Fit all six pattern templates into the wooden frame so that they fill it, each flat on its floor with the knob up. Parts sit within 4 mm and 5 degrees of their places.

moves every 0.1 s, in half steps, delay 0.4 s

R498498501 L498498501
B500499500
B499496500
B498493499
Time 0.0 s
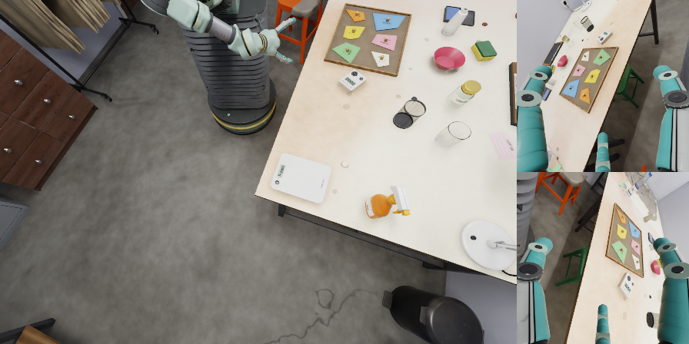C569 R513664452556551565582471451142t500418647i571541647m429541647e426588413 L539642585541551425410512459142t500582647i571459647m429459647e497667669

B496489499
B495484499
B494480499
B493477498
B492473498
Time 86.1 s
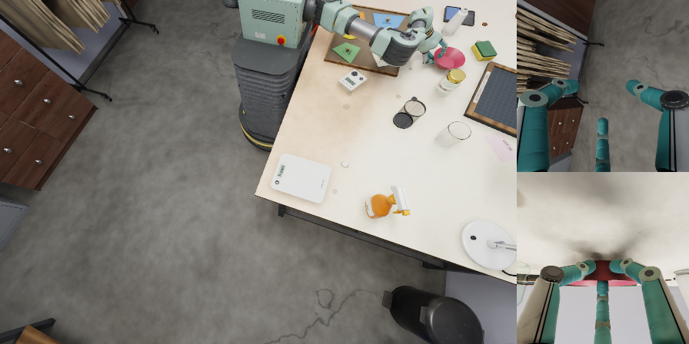C569 R696711466567573487552466578021t500481646i516509647m484509647e616653418 L402683630441561552580540545073t500545646i539478646m461478646e482700606

Rt500504500i495497500m505497500
Rt500504500i495497500m505497500
Rt500504501i495497500m503499500
Rt500502499i496498497m505497497
Rt500506495i490495493m511493492
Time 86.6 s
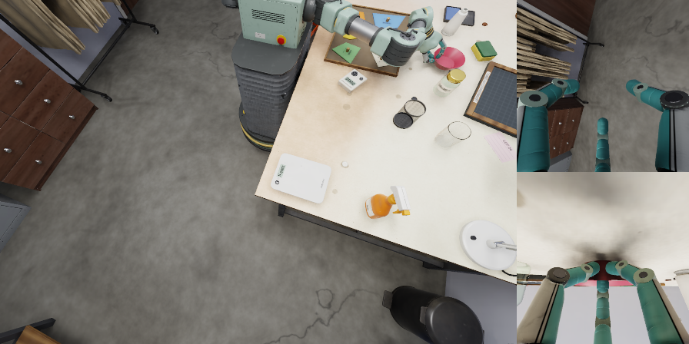C569 R696711466567573487552466578008t500487646i510506647m490506647e616653418 L402683630441561552580540545073t500545646i539478646m461478646e482700606

Rt500511493i486493490m517490488
Ri485494491
R499494503m516490489
R500492506i486496492
R505490517
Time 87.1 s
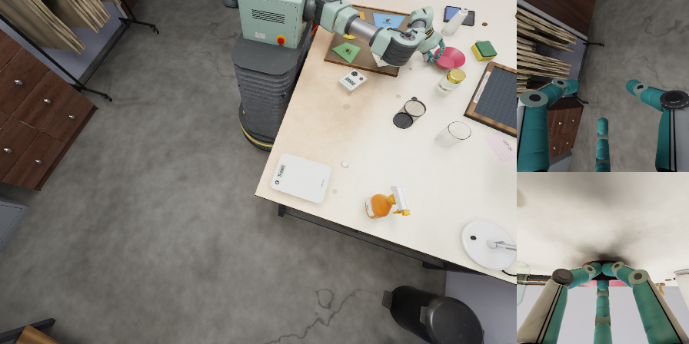C569 R696711466567573487552466578002t500490646i507502646m492504646e616653418 L402683630441561552580540545073t500545646i539478646m461478646e482700606

R508490529
R513492542
R516494554
R520496563i486497492m516489489e550508549
R522496569e552512552
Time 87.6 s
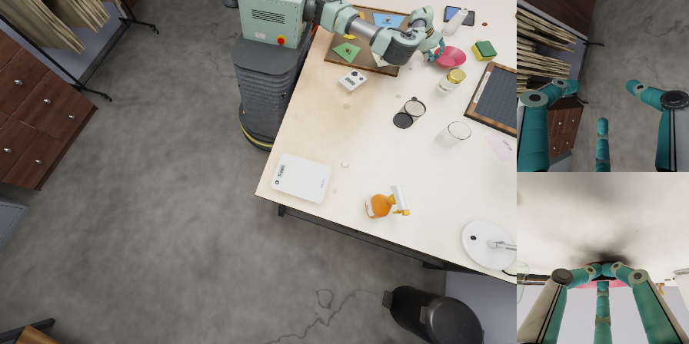C569 R697710467567573487552466578000t500491645i506502645m492505646e617652419 L402683630441561552580540545073t500545646i539478646m461478646e482700606

R523496571
R521496567
R518498560i485498492m515488489
R513500549
R511500537
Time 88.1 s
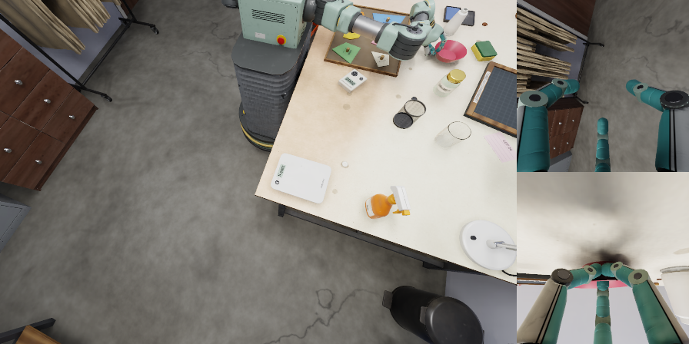C569 R701710478567573487552466578000t500491645i506502645m492505646e626653427 L402683630441561552580540544073t500545646i539478646m461478646e482700606

R505502524
R503500514
Ri485499492
hold
hold
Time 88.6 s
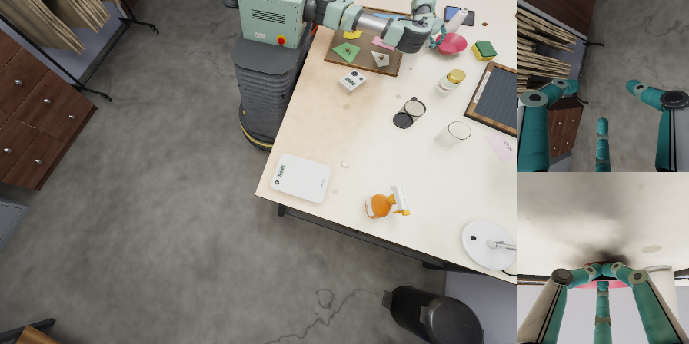C569 R704710488567573487552466578000t500491645i506502645m492504646e632654435 L402683630441561552580540544073t500545646i539478646m461478646e482700607

hold
R497496499t500505498i493499497m508494495
Rt500499500i499500500m501500500
Rt500499500i501501500m499501500
Rt500497500i502502500m498501500
Rt500497499i503502499m497501499
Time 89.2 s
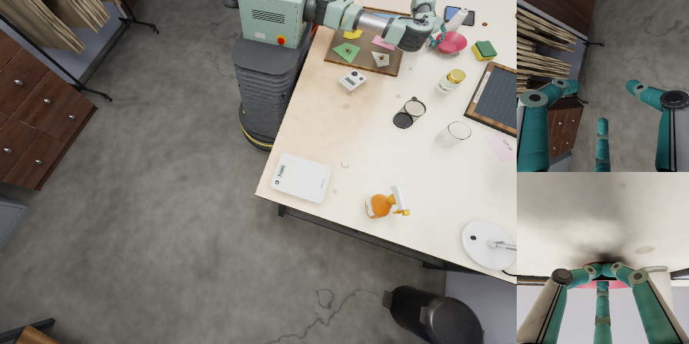C569 R705711490567573487552466578000t500491645i506502645m492504646e633654436 L402683630441561552580540545073t500545646i539478646m461478646e482700607

Rt500492500i509506500m493504499
Rt500484501i516510501m486508500
Rt500477501i521513501m481511500
Rt500474500i524515501m477513500
Rt500473500i524515500m476514500
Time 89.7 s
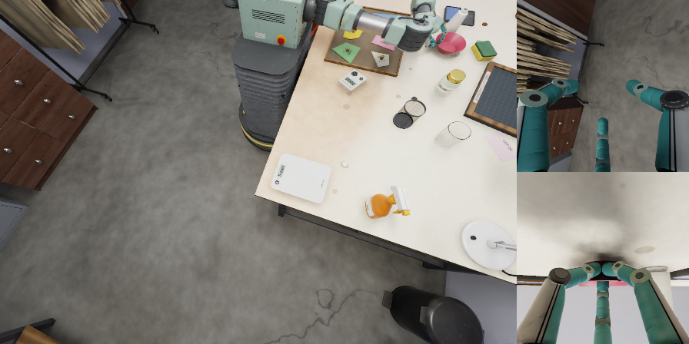C569 R705711490567573487552466578008t500487645i509504645m489506646e633654436 L402683630441561552580540545073t500545646i539478646m461478646e482700607

Rt500481500i519512500m481511500
Rt500486500
Rt500489500i508504500
Rt500489500i506502500
Rt500490500i506502500
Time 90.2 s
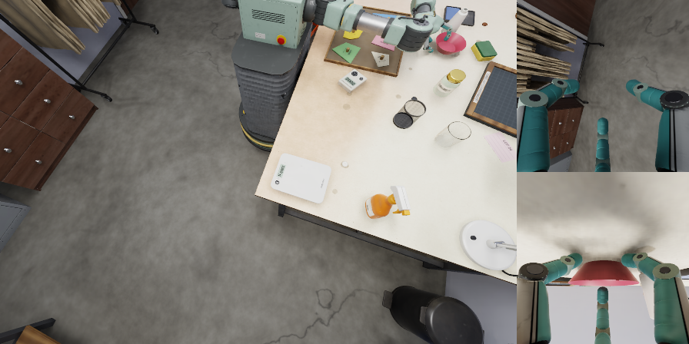C569 R705710490567573487552466578076t500454646i540523647m460523647e633654436 L402683630441561552580540545073t500545646i539478646m461478646e482700607

Rt500490500i506502500
Rt500490500i506501500
hold
Rt500491500
R495504498t500491500i506500500
R491500499t500491500
R485492500
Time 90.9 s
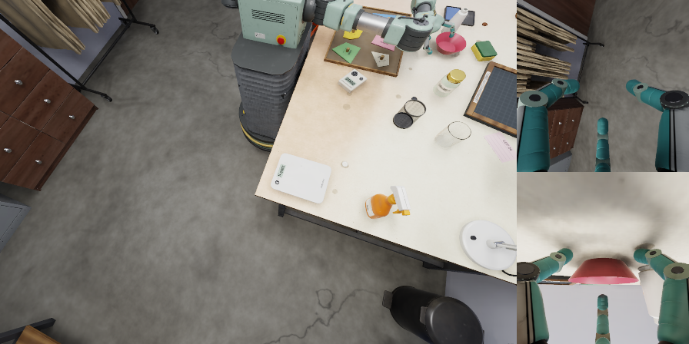C569 R705710490567573487552466578094t500445646i547529646m452527647e633654436 L402683630441561552580540545073t500545646i539478646m461478646e482700607

R477482503
R467470505t500497500i502499500m501499500
R467456505t500508500i493496500m506497500
R475440502t500515500i485493500m512493500e496500495
R484424498500498500500t500504500i498500500m498501500
R493406494498496501500
R495390478491490504500
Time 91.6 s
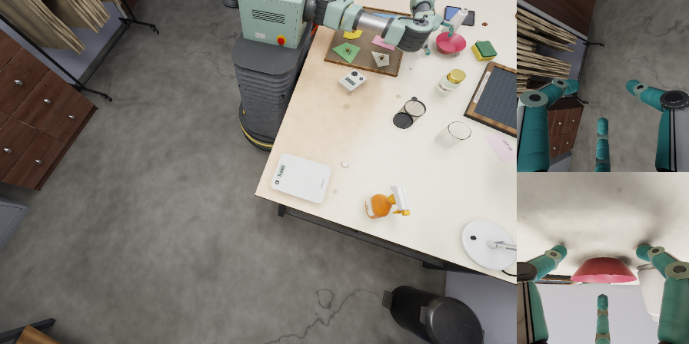C569 R701707490567573487552466578101t500438647i552528647m452527647e632653434 L402683630441561552580540545073t500545646i539478646m461478646e482700607

R498380458483482505500m497502500e483486481
R495386431470472506500e475492471
R494406405456462503500
R493434388445454499500
R492462376435450494500e432510430
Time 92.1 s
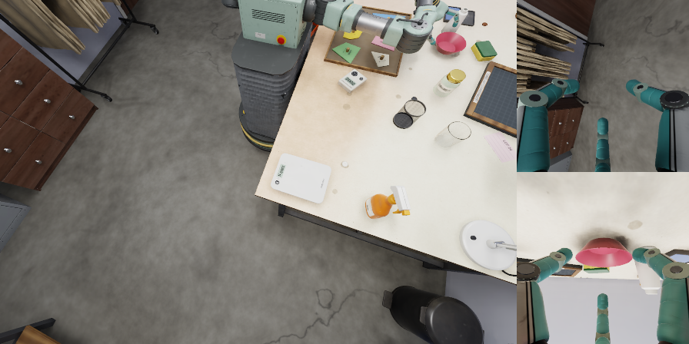C569 R699692489567574488550468581094t500445647i548527647m452527647e630652432 L402683630441561552580540545073t500545646i539478646m461478646e482700606

R491480374432450493500e425520427
R491492374432450498500e424532432
R493496378437452504500
R493498382445452514500
R495498388453454528500e445508462
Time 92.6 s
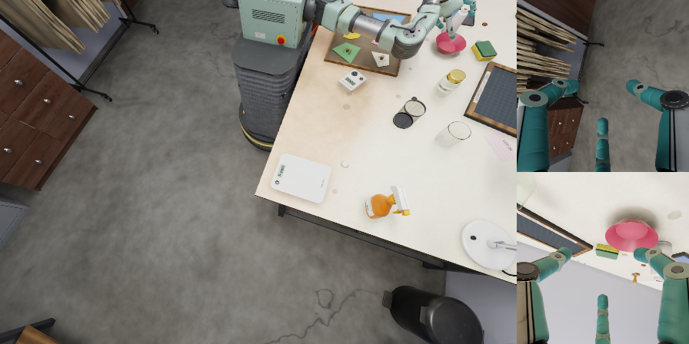C569 R698677470570569483526497596095t500444647i548527647m452528647e619653421 L402683630441561552580540545073t500545646i539478646m461478646e482700606

R495496394462454539500e462496475
R498494399470454549500e480482489
R498496406479454554500e498470501
R498498412487456557500e513464512
R500500420494458559500e529464523
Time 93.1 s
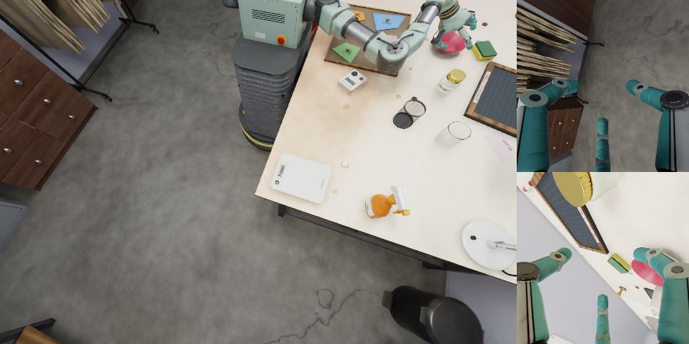C569 R697677448571568480494534594095t500444647i548527647m452528647e607656411 L402683630441561552580540545073t500545646i539478646m461478646e482700606

R499506429499460556500
R499514435502462551500
R499524444502466542500
R498534458502474532500
R497534471501482519500
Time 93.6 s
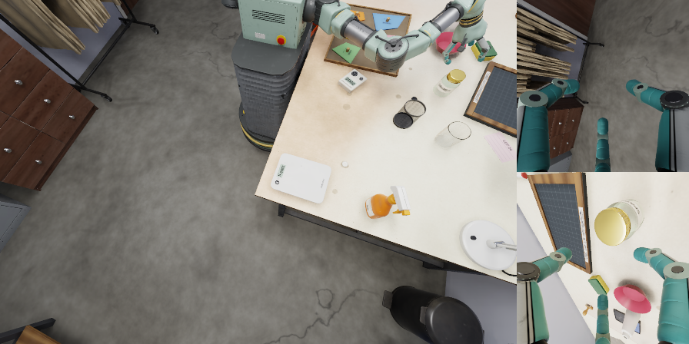C569 R697678430546588489455534582095t500444647i548527647m452528647e609650413 L402683630441561552580540544073t500545646i539478646m461478646e482700606

hold
hold
hold
hold
hold
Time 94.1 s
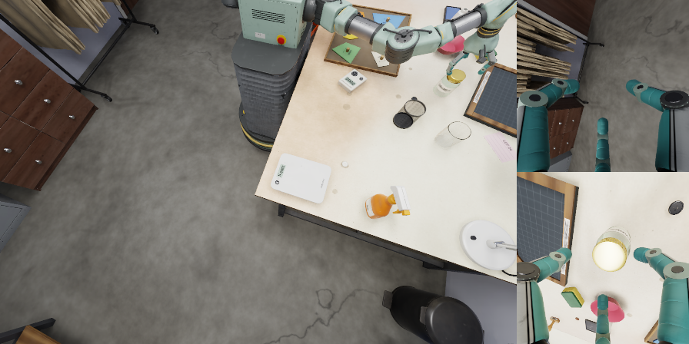C569 R696684422525597497433519572095t500444647i548527647m452528647e615649418 L402683630441561552580540544073t500545646i539478646m461478646e482700606

R497508499
R497520497
R497536497
R497548497
R497558499
R497562499
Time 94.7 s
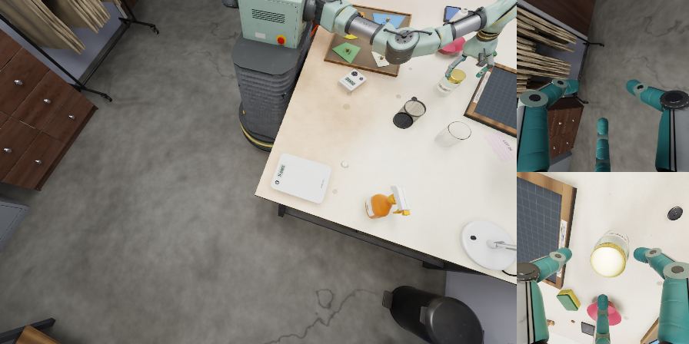C569 R696685421524597497432519571095t500444647i548527647m452528647e615650418 L402683630441561552580540545073t500545646i539478646m461478646e482700606

R497558499
R497550499e498536496
R497538499e500532500
R497528499
R497516499
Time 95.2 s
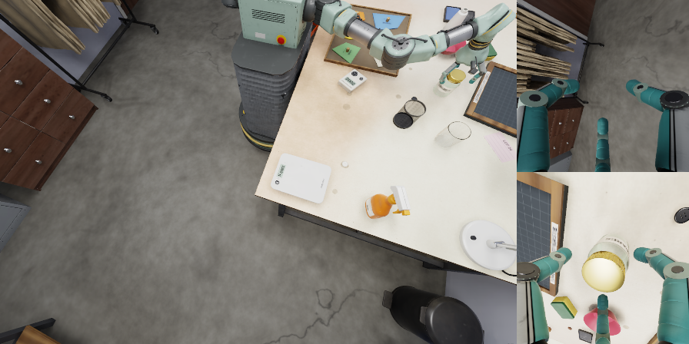C569 R696696421524597497433519571095t500444647i548527647m452528647e614657416 L402683630441561552580540545073t500545646i539478646m461478646e482700606

hold
hold
hold
hold
Rt500505500i495498500m504498500
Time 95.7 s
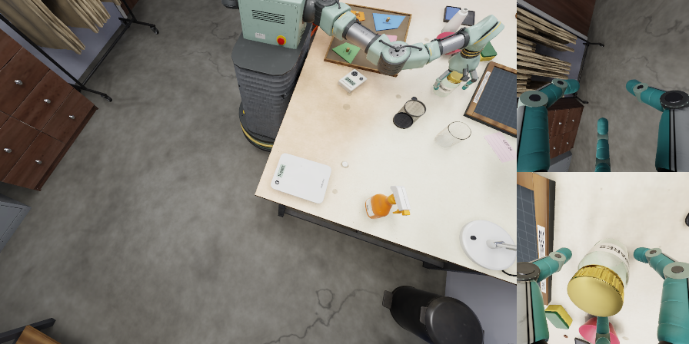C569 R696703421524597497432519571095t500444647i548527647m452528647e613661416 L402683630441561552580540544073t500545646i539478646m461478646e482700607

hold
Rt500505500m504498500
Rt500504500i496497500m504498500
Rt500504500i496497500m504497500
Rt500504500i496497500m504497500
Rt500505500i496498500m504497500
Rt500505500i496498500m504498500
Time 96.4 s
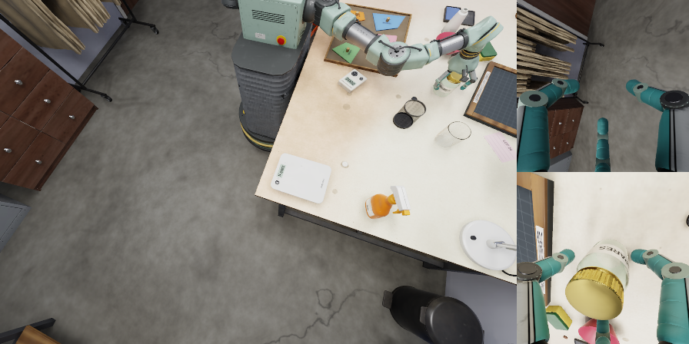C569 R696703421524597497433519571085t500450647i544525647m456526647e613661416 L402683630441561552580540545073t500545646i539478646m461478646e482700607

Rt500505500i496498500m505498500
Rt500505500i496498500m505498500
Rt500502500i496498500m500500499
Rt500504499i495497499m505497499
Rt500510498i488493497m513492497
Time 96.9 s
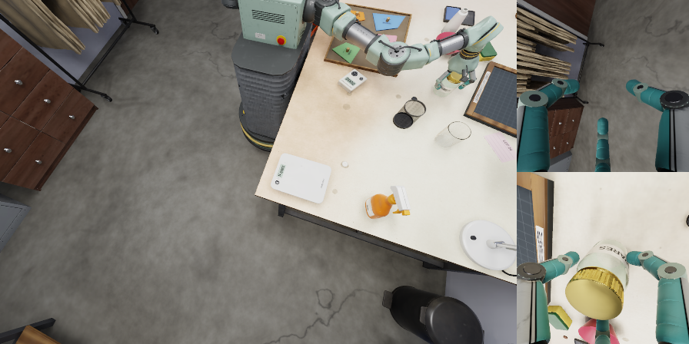C569 R696703421524597497433519571070t500458647i537521647m462522647e613661416 L402683630441561552580540545073t500545646i539478646m461478646e482700607

Rt500516496i481489494m521488494
R497494499t500516496i480488494m521488494
R497490499
R497480503
R495466509500498500500i480489494
R489458526500494500500
R478458552500488500500
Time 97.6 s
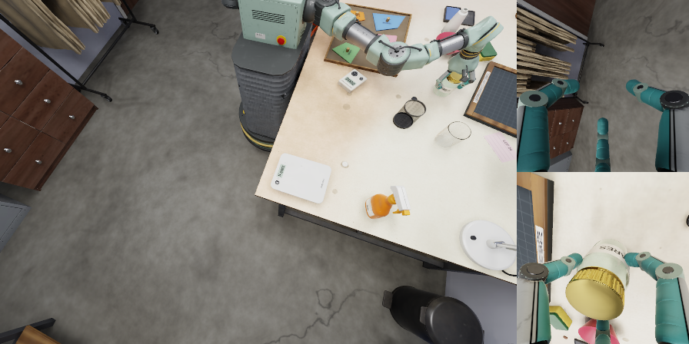C569 R696703421524597497432519571066t500460646i535520646m464521646e613661416 L402683630441561552580540545073t500545646i539478646m461478646e482700607

R469468582500482500500
R462478607501478502500
R459486621501474502500e497490499
R460490629503472501500e509494507
R463494632502472499500e519496514
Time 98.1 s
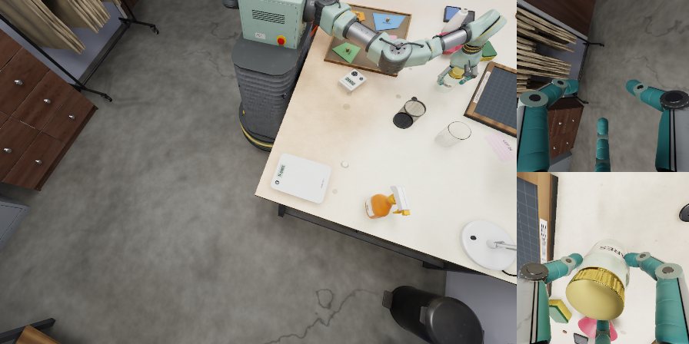C569 R694697426524597498430519569066t500460646i535521646m463521646e612657415 L402683630441561552580540545073t500545646i539478646m461478646e482700607

R469496634500472500500e529496523
R477496635500472500500
R486494635501470502500
R495496636503470501500
R502496637503470501500
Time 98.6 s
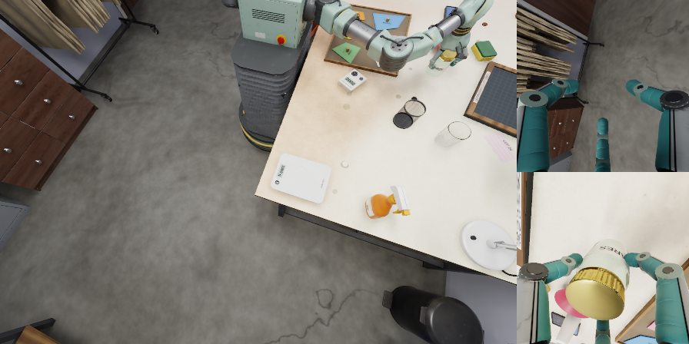C569 R688695449524597502419519556066t500460646i535521646m463521646e614655416 L402683630441561552580540545073t500545646i539478646m461478646e482700606

R509496637502472499500e568504570
R515496637500472500500e572508581
R521496636500472500500e574512591
R529496633500470500500
R535496633502470499500
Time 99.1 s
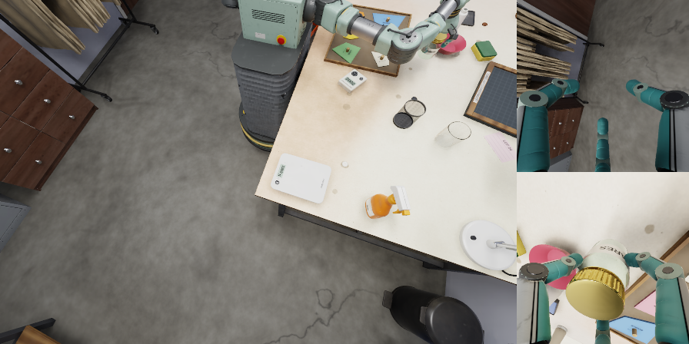C569 R687695475523597507410518540066t500460646i535521646m463521646e624653426 L402683630441561552580540544073t500545646i539478646m461478646e482700606

R541496630502470499500
R542498630501472497500
R542500630501472497500
R540502624499472498500
R537504612500474500500
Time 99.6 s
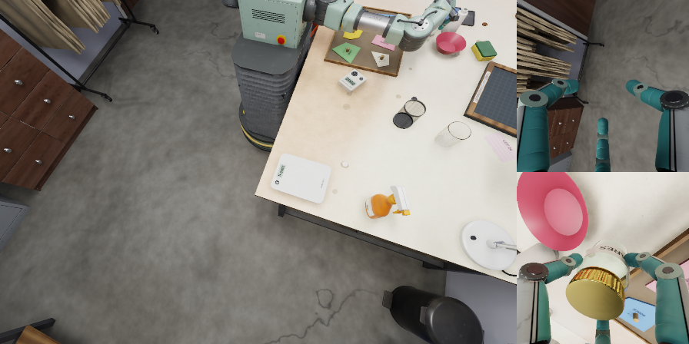C569 R692695501521597511404518522066t500460646i535521646m463521646e638655444 L402683630441561552580540545073t500545646i539478646m461478646e482700606

R531510596500478500500
R523518573502484499500
R516524550501488497500
R507524527
R503522512
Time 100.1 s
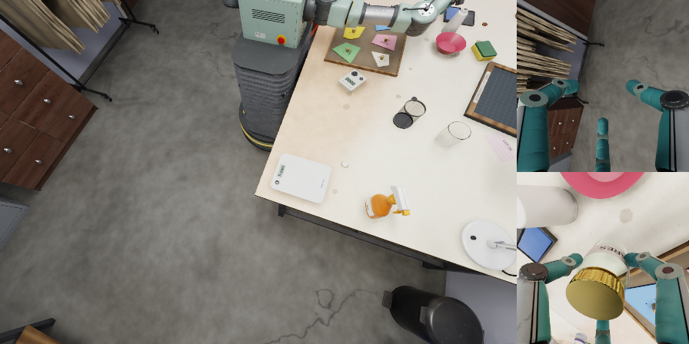C569 R702697527518597515402518502066t500460646i535521646m463521646e647657466 L402683630441561552580540544073t500545646i539478646m461478646e482700606

R499516503
R497510499
R497504499
hold
hold
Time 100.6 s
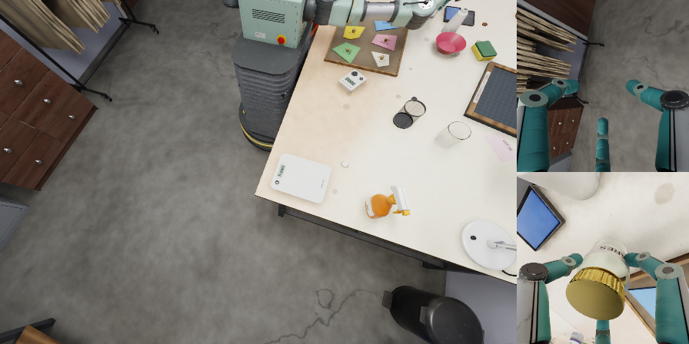C569 R704701533518597516402518497066t500460646i535521646m463521646e648659471 L402683630441561552580540545073t500545646i539478646m461478646e482699607

hold
Rt500508499i490494498m511494498
Rt500501500i499500500m501500500
Rt500499500i501501500m499501500
Rt500498500i502501500m498501500
Rt500496500i503502500m497501500
Rt500491500i507504500m494504500
Rt500483500i513507500m487508500
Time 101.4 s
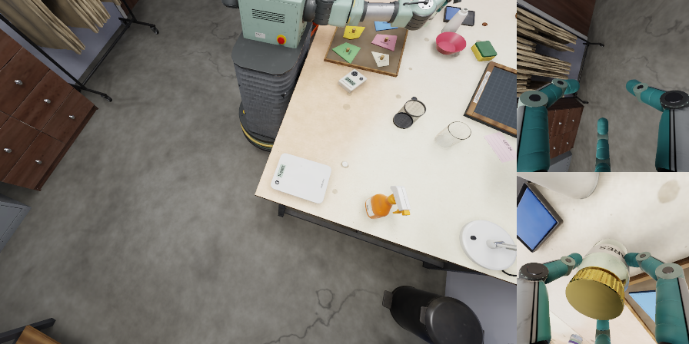C569 R704703534518597516402519497069t500459647i537522646m462522647e648659471 L402683630441561552580540545073t500545646i539478646m461478646e482699606

Ri513507500
hold
hold
hold
hold
